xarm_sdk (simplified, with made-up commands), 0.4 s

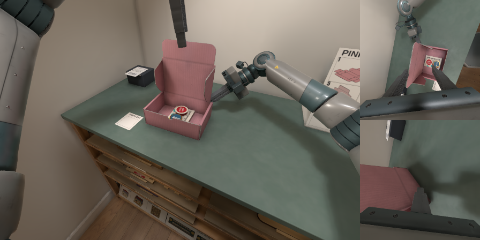R 709 23 48, -18 75 -64, 15 -62 -77, 0. L 648 119 320, 26 -11 -96, -96 -14 -25, 80. Base. Head 12 40. Camera 140 18 423, 74 16 -65, 21 -98 0
right.set_servo_cartesian([709.2, 23.1, 48.0, -129.9, 0.0, 13.5])
right.set_gripper_position(0)
left.set_servo_cartesian([648.0, 119.1, 320.3, -165.5, -8.5, -83.7])
left.set_gripper_position(533)
base.move(0.0, 0.0, 0.0)
head.move(12.1, 40.1)

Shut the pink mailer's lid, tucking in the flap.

right.set_servo_cartesian([709.0, 22.8, 48.1, -129.9, 0.0, 13.5])
left.set_servo_cartesian([697.0, 92.5, 343.1, -167.6, -1.0, -99.8])
base.move(0.0, 0.1, 0.0)
